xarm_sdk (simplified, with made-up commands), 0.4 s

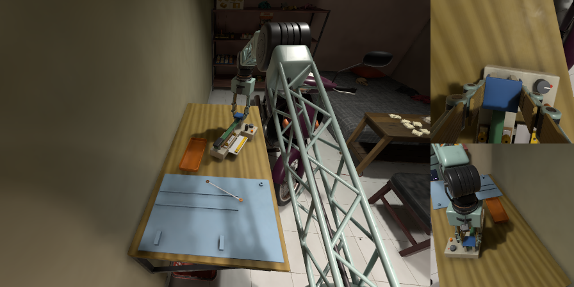R 1044 137 131, -2 0 -100, -42 -91 1, 59. Camera 63 217 760, 73 6 -68, 9 -100 0
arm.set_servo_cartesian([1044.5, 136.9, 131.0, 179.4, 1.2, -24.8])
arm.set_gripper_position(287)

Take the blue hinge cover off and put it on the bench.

arm.set_servo_cartesian([1046.1, 143.4, 150.6, 180.0, 0.0, -24.8])
arm.set_gripper_position(241)
